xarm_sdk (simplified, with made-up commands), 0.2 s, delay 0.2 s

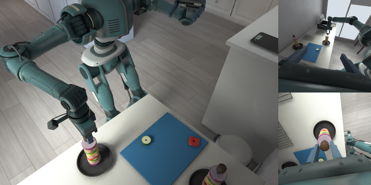R 424 -505 203, 0 0 -100, -99 12 0, 36. L 403 98 436, 11 -93 -36, -99 -7 -12, 110. Base. Camera 829 -681 853, -45 52 -72, 75 66 0
right.set_servo_cartesian([423.8, -505.1, 202.9, 179.8, 0.0, -96.9])
right.set_gripper_position(276)
left.set_servo_cartesian([403.1, 98.1, 435.5, -161.8, -67.9, -102.8])
left.set_gripper_position(850)
base.move(0.0, 0.0, 0.0)

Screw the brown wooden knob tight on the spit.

right.set_servo_cartesian([423.7, -505.1, 202.7, 179.8, 0.0, -97.1])
right.set_gripper_position(0)
left.set_servo_cartesian([403.0, 98.1, 435.3, -161.8, -67.9, -102.8])
